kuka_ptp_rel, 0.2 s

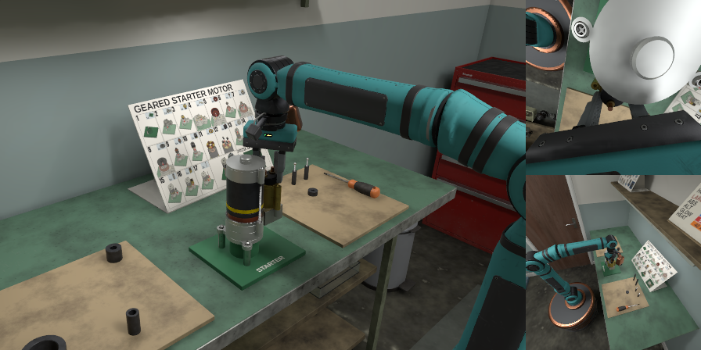R joints 7 -9 100 0 89 59, 561 -58 184, 0 0 -100, 91 41 0, 41. Base. Camera 8 739 654, 52 -73 -44, -80 -59 4

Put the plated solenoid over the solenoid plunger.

PTP_REL {A1 0.24, A2 -0.22, A3 0.41, A4 0.33, A5 -0.70, A6 -0.25}
GRIP(52.3)
